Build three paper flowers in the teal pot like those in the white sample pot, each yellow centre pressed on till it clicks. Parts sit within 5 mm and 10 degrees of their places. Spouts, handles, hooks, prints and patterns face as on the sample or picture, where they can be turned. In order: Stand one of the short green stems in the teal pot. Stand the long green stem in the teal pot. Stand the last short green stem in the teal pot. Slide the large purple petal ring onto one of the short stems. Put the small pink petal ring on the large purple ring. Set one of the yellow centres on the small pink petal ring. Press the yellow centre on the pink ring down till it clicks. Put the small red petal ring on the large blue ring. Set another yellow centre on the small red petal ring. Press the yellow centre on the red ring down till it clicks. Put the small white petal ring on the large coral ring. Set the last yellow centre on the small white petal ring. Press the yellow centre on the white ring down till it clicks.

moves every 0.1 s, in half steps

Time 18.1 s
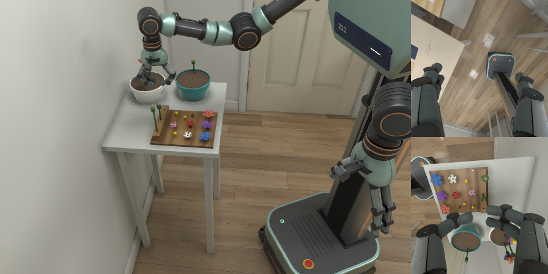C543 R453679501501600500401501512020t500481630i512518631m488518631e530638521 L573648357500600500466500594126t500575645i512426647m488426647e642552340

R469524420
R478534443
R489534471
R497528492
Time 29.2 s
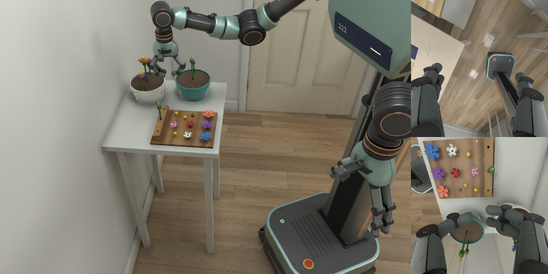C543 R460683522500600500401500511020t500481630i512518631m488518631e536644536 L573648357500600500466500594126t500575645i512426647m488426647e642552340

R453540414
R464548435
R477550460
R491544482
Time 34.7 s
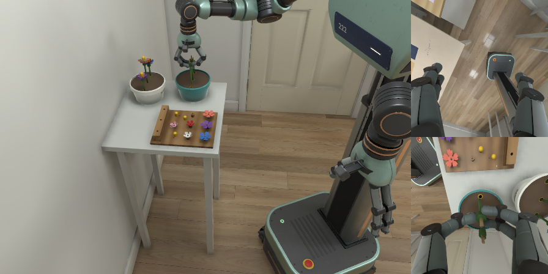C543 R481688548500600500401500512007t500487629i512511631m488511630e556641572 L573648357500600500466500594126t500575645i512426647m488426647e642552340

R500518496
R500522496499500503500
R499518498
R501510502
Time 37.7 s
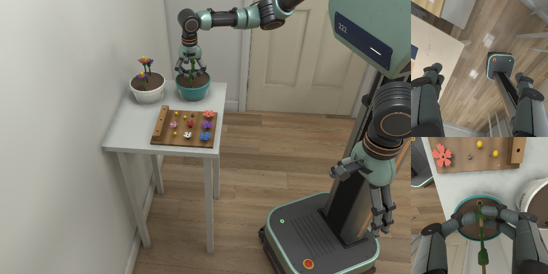C543 R480701547498600500401498512007t500487629i512511630m488511630e559646568 L573648357500600500466500594126t500575645i512426647m488426647e642552340

R503510501t500501500i500499500m500499500
Rt500499500i500501500m500501500
Rt500498500i500502500m500502500
Rt500496500i500504500m500504500
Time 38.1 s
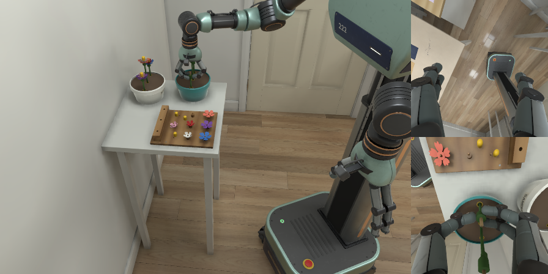C543 R481702547498600500401498512009t500486630i512512631m488512631e559647567 L573648357500600500466500594126t500575645i512426647m488426647e642552340

Rt500495500i500505500m500505500
Ri500505500m500505500
hold
hold
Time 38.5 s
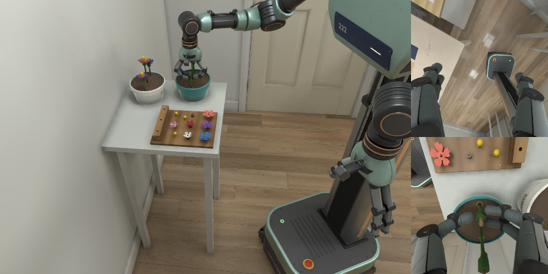C543 R481702547498600500401498512018t500481630i512517631m488517631e559647567 L573648357500600500466500594126t500575645i512426647m488426647e642552340

hold
hold
hold
R501484502
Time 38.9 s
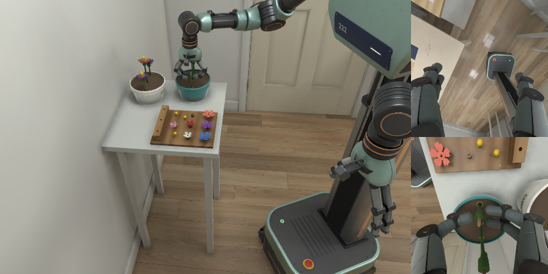C543 R481702547498600500401498512019t500481630i512518631m488518631e559647567 L573648357500600500466500594126t500575645i512426647m488426647e642552340

R501468502
R502452499
R506446494t500497500i500503500m500503500
R512462466499500498500t500489500i500511500m500511500
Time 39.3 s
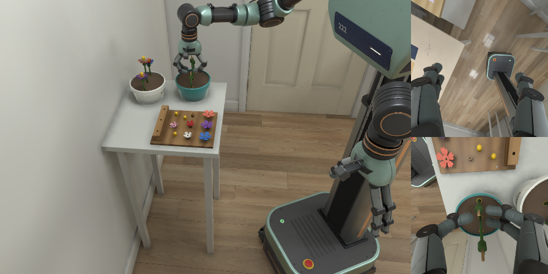C543 R481694547497600500401497512020t500481630i512518631m488518631e558644570 L573648357500600500466500594126t500575645i512426647m488426647e642552340

R523486436500500496500i500511500
R530506413
R530518405501500497500
R532526404
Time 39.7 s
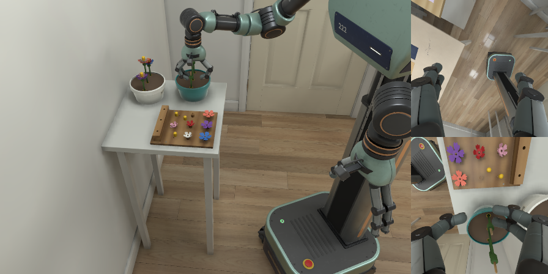C543 R486694531500600500401500512041t500471630i512529631m488528631e559652559 L573648357500600500466500594126t500575645i512426647m488426647e642552340

R533532406
R532542412500502500500
R531550417
R529558425
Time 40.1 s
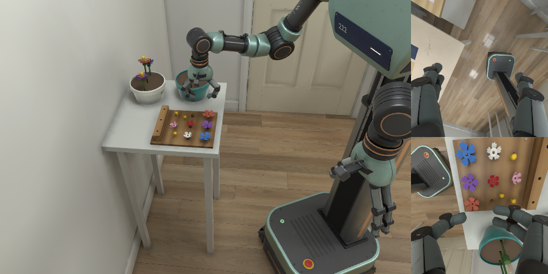C543 R492703511500600500401500513042t500470630i512529631m488529631e565662539 L573648357500600500466500594126t500575645i512426647m488426647e642552340

R523564436
R516562457
R510558478
R506544494
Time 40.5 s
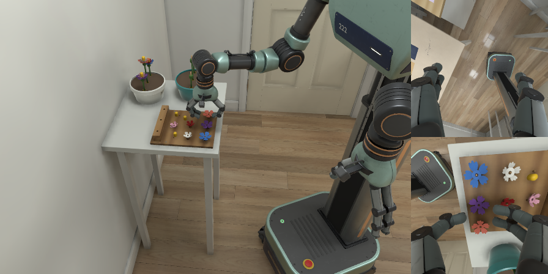C543 R496716501500600500401500513042t500470630i512529631m488529631e570666528 L573648356500600500466500594126t500575645i512426647m488426647e642552340

R503530501
R501514502
hold
R501498502
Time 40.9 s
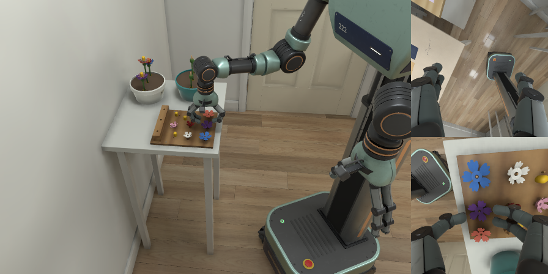C543 R496720500500600500401500513042t500470630i512529631m488529631e571666527 L573648357500600500466500594126t500575645i512426647m488426647e642552340

hold
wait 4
R500498504
hold
hold
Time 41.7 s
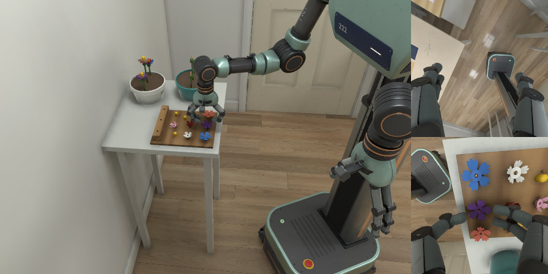C543 R496720501500600500401500513042t500470630i512529631m488529631e571666527 L573648357500600500466500594126t500575645i512426647m488426647e642552340

hold
R500510504500498500500
R503520508
R503524508500498500500
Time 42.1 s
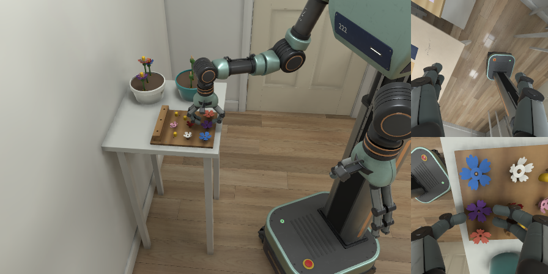C543 R496723502500600500401500512042t500470630i512529631m488529631e571666527 L573648356500600500466500594126t500575645i512426647m488426647e642552340

R500520504t500507500i500496500m500496500
R501512502t500508500i500495500m500495500
Rt500506500i500495500m500495500
R501500502t500499500i500499500m500495500
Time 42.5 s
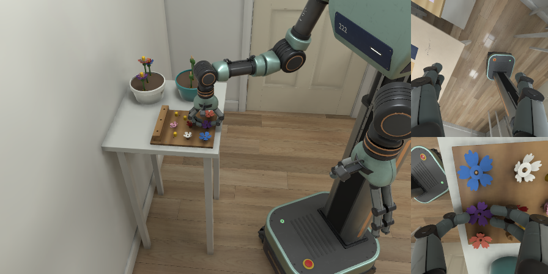C543 R496725502500600500401500511032t500476630i512525631m488524631e571666527 L573648357500600500466500594126t500575645i512426647m488426647e642552340

Rt500498499i500499499m500499499
hold
R501500502i500499500
Rt500501500
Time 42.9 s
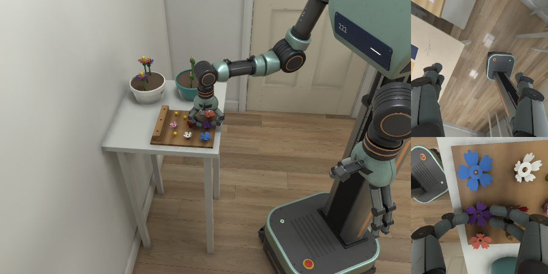C543 R496726502500600500401500511033t500474629i512524630m488523630e571666527 L573648357500600500466500594126t500575645i512426647m488426647e642552340

hold
Ri500499500m500499500
hold
R501496502
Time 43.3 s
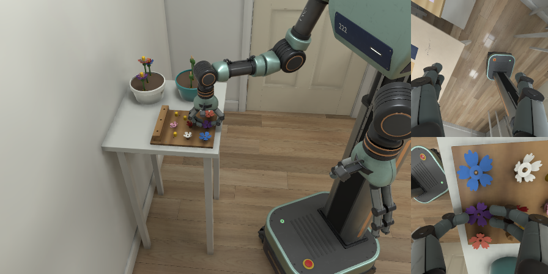C543 R496726502500600500401500511032t500474629i512524630m488523630e571666527 L573648357500600500466500594126t500575645i512426647m488426647e642552340

R501484502
R499468503
R499448506
R499432513
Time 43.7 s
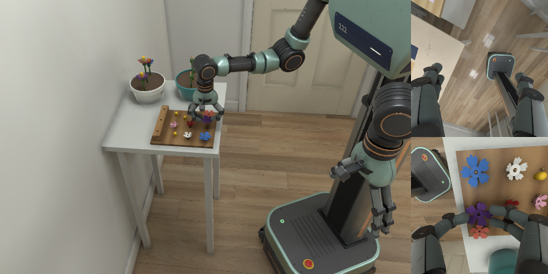C543 R495718502500600500401500511032t500474629i512523630m488523630e571666528 L573648356500600500466500594126t500575645i512426647m488426647e642552340

R493420530
R486414549
R481418564
R478424575
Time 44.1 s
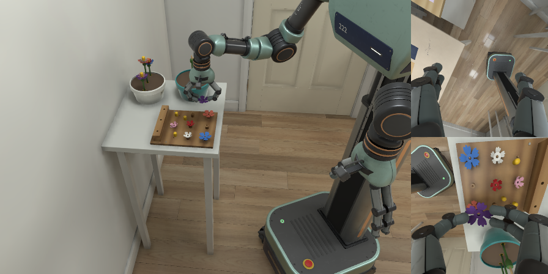C543 R492701513500600500401500511032t500474629i512523630m488523630e565662539 L573648356500600500466500594126t500575645i512426647m488426647e642552340

R475432581
R475436584
R476444586
R474448590
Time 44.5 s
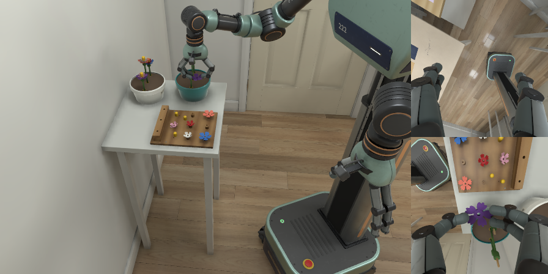C543 R487688531500600500401500511032t500474629i512523630m488523630e558652558 L573648357500600500466500594126t500575645i512426647m488426647e642552340

R472456591500502500500
R472462591
R478482578
R483500560
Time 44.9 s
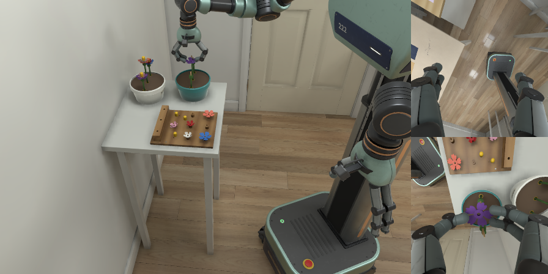C543 R481682548500600500401500512032t500474629i512523630m488523630e555639572 L573648357500600500466500594126t500575645i512426647m488426647e642552340

R493516535
R500520512
R503514501
R502504499
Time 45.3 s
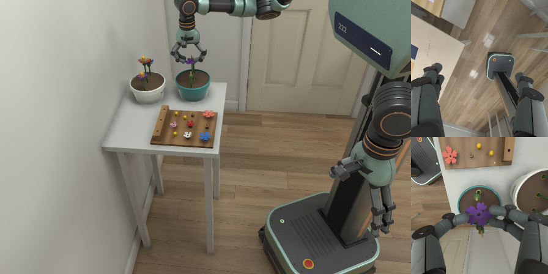C543 R480686551500600500401500512032t500474629i512523630m488523630e555639573 L573648357500600500466500594126t500575645i512426647m488426647e642552340

hold
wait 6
R502498499
hold
hold
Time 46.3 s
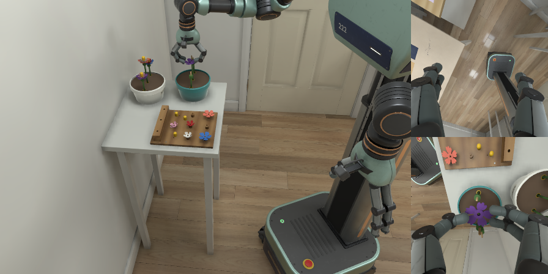C543 R480686551500600500401500512032t500474629i512523630m488523630e555639573 L573648357500600500466500594126t500575645i512426647m488426647e642552340

R503498501
hold
R504498500
R504506495
R503514489
R505520485
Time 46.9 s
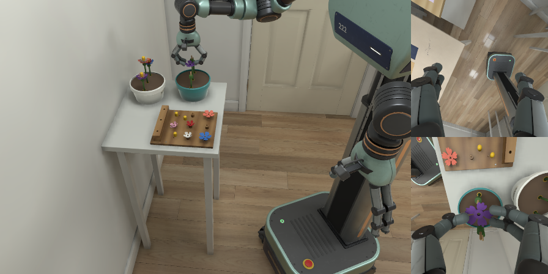C543 R480688549500600500401500512032t500474629i512523630m488523630e556640572 L573648357500600500466500594126t500575645i512426647m488426647e642552340

R505522485
R504520491
R502514496
R503506498
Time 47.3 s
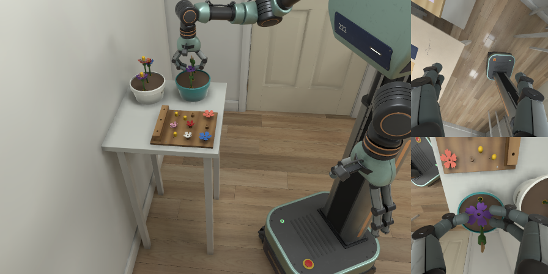C543 R481692547500600500401500512032t500474629i512523630m488523630e556643569 L573648357500600500466500594126t500575645i512426647m488426647e642552340

hold
hold
R501498502
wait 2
R503502501
R503508501
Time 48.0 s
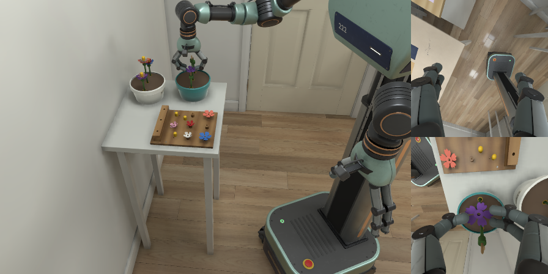C543 R481692547500600500401500512032t500474629i512523630m488523630e556644569 L573648357500600500466500594126t500575645i512426647m488426647e642552340

R503512501
R501516502
R498518501
R497516502m500499500
